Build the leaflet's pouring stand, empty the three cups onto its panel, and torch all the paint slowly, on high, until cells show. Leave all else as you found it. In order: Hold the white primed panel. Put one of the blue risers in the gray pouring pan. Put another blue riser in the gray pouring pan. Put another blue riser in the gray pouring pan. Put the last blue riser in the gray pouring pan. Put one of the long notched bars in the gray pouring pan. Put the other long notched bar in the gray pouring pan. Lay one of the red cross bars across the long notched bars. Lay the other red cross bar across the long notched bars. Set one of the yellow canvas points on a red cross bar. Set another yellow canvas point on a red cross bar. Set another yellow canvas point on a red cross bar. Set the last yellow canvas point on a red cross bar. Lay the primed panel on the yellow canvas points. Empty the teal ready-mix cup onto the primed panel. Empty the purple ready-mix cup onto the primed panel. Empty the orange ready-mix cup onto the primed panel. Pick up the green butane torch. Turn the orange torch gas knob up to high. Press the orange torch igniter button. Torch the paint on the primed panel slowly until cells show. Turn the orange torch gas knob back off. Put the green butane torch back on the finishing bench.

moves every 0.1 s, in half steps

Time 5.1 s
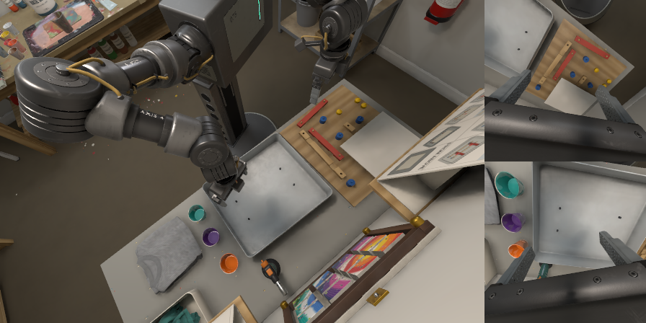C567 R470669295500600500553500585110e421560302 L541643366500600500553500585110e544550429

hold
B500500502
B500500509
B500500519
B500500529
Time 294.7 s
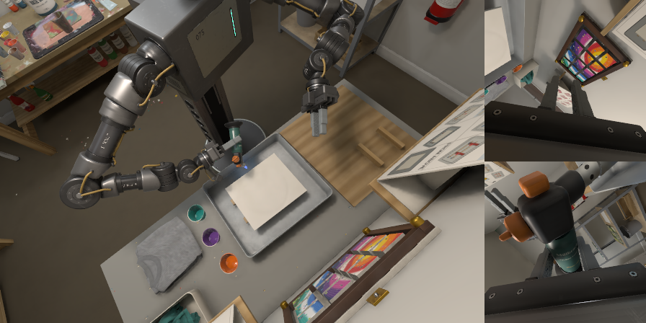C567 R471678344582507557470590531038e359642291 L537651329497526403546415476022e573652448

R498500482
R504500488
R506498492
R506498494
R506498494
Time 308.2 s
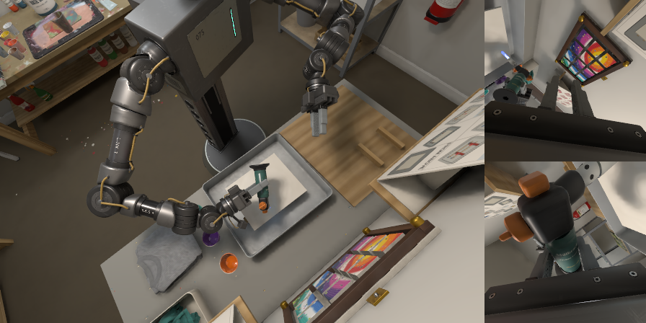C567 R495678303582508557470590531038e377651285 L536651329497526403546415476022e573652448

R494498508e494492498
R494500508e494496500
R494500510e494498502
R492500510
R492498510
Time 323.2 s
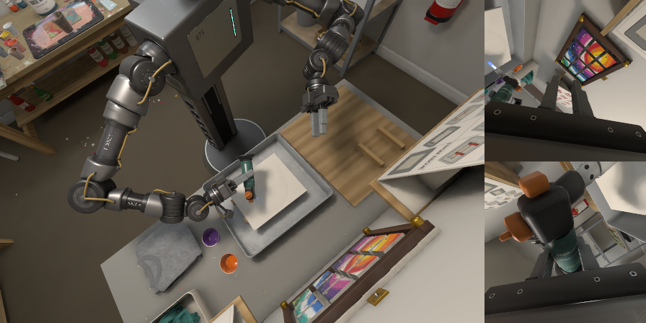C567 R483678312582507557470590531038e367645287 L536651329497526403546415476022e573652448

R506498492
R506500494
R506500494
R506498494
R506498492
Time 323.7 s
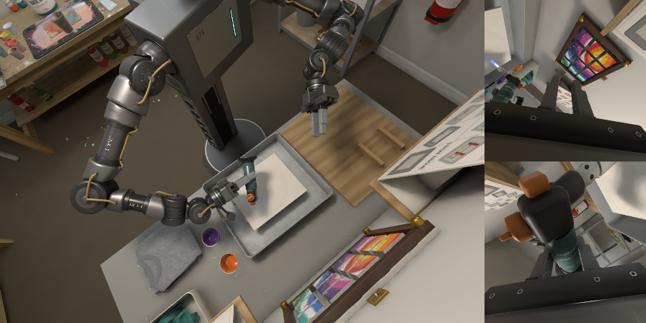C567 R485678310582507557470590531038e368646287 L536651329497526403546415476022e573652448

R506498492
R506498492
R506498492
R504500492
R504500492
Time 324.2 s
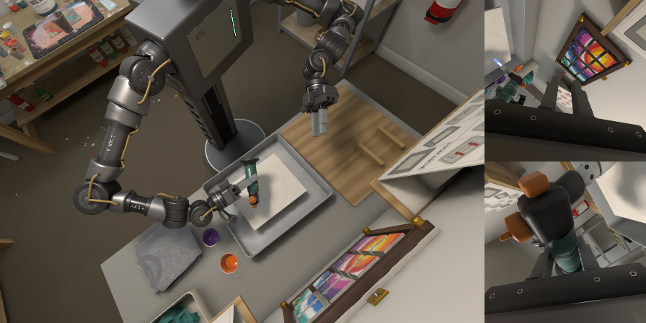C567 R486678308582507557470590531038e370646287 L536651329497526403546415476022e573652448

R506500492
R506498494
R506498494
R506498492
R506500492
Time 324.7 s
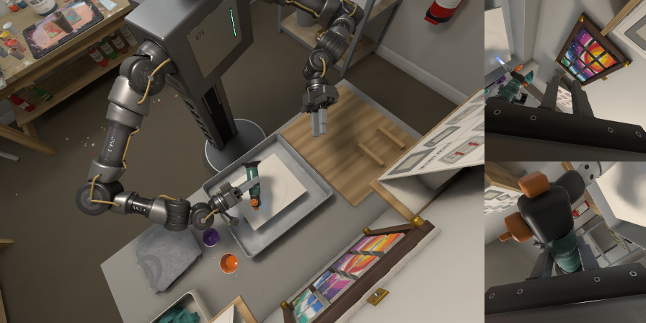C567 R488678305582507557470590531038e371647286 L536651329497526403546415476022e573652448

R506500492
R506498494
R506498492
R506498492
R506500492
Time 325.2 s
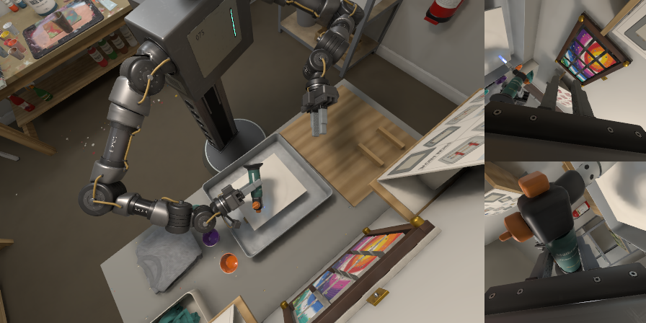C567 R489678303582507557470590531038e373648286 L536651329497526403546415476022e573652448

R506500494
R506498494
R506498492
R506498492
R504498492
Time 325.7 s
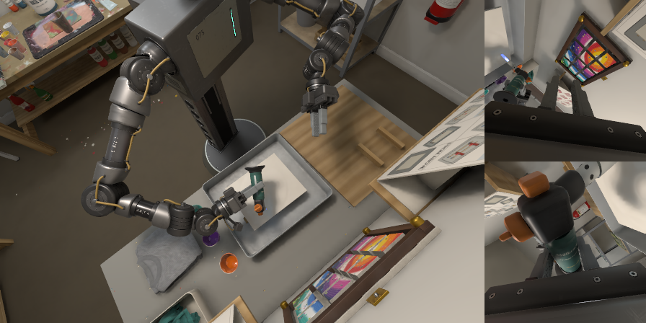C567 R491678301582507557470590531038e375649285 L536651329497526403546415476022e573652448

R504500492
R506500492
R506500494
R506498494
R506498492
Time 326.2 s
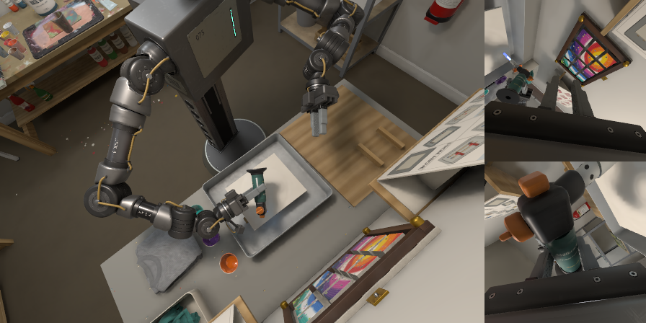C567 R492678299582507557470590531038e376650285 L536651329497526403546415476022e573652448

R506498492
R506500494
R506498494
R506498492
R506498492
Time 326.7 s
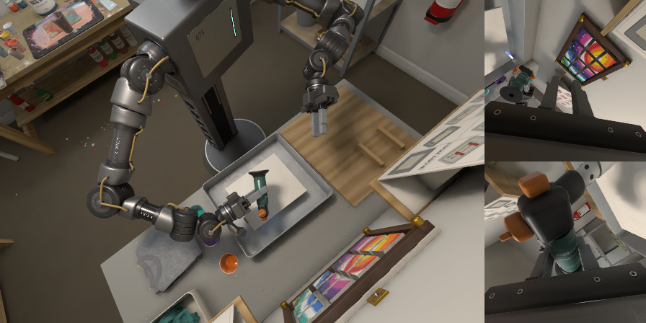C567 R494678297582507557470590531038e378650285 L536651329497526403546415476022e573652448

R506500492
R504500492
R504498492
R504498492
R498498492
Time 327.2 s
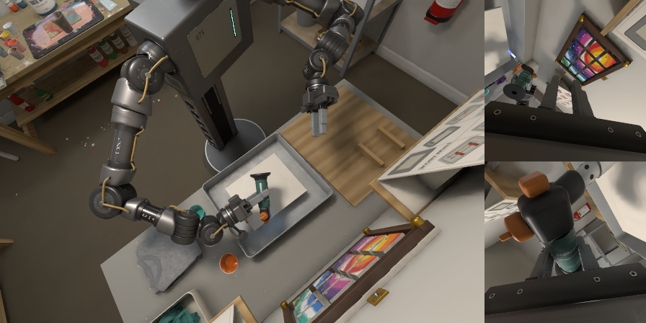C567 R495678295582507557470590531038e380651284 L536651329497526403546415476022e573652448

R492498490
R492498492
hold
hold
hold
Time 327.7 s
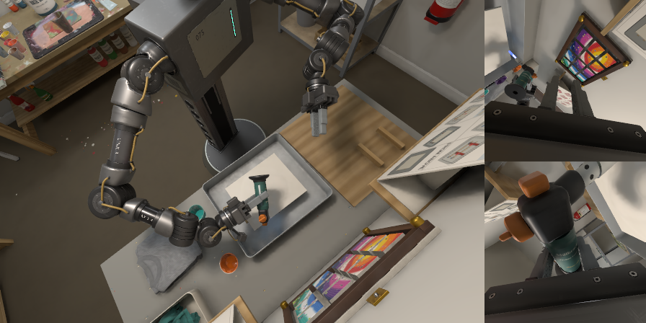C567 R494678293582507557470590531038e380650284 L536651329497526403546415476022e573652448

R488500506
R476500508
R478498510
R488498510
R494498510
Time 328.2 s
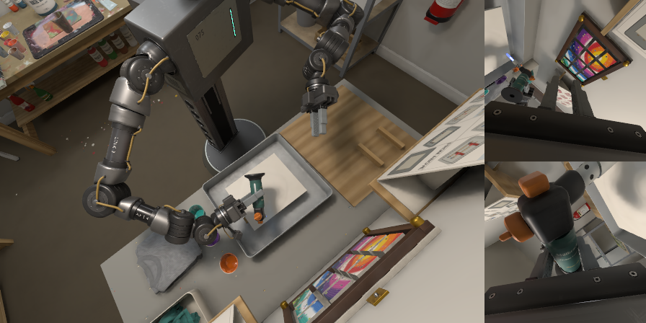C567 R490678295582507557470590531038e376649285 L536651329497526403546415476022e573652448

R496500508
R494500508
R494498508
R494498508
R494498510e494490498
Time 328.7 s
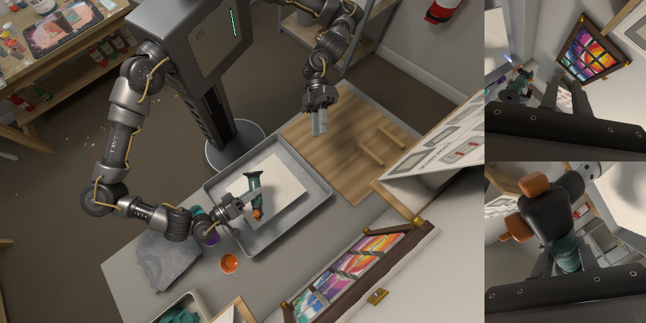C567 R489678297582507557470590531038e374648285 L536651329497526403546415476022e573652448

R494498510
R494498508
R494498508
R494498508
R494500510
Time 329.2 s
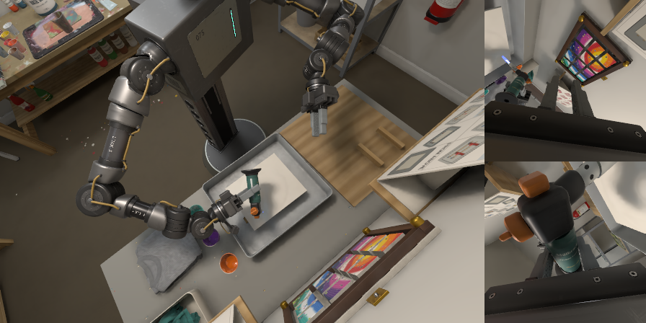C567 R488678299582507557470590531038e373646285 L536651329497526403546415476022e573652448

R494500510
R494500508
R494498508
R494498508
R494498508
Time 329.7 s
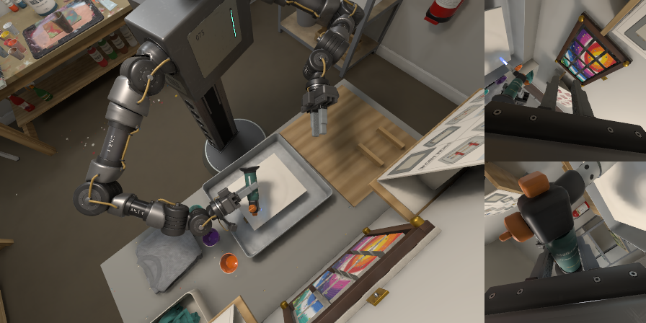C567 R486678301582507557470590531038e371645286 L536651329497526403546415476022e573652448

R494498510
R494498510
R494500508
R494500508
R494500510
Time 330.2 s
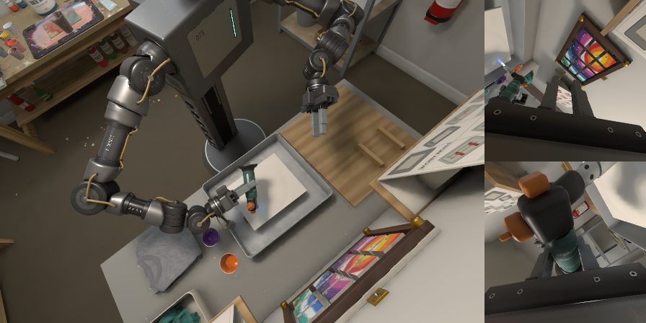C567 R485678303582507557470590531038e369645286 L536651329497526403546415476022e573652448

R494498510
R494498508
R494498508
R494500508
R494500508
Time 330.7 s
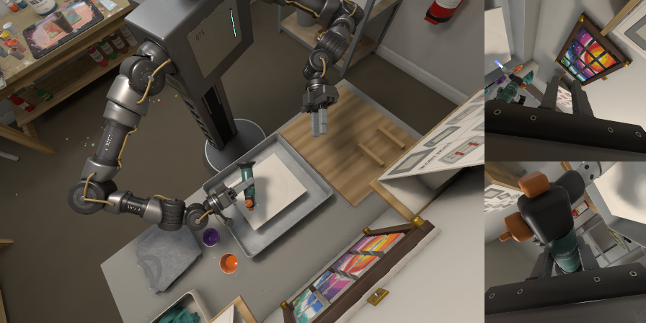C567 R483678305582507557470590531038e368644287 L536651329497526403546415476022e573652448

R494498510
R494498510
R494498508
R494498508
R494498508
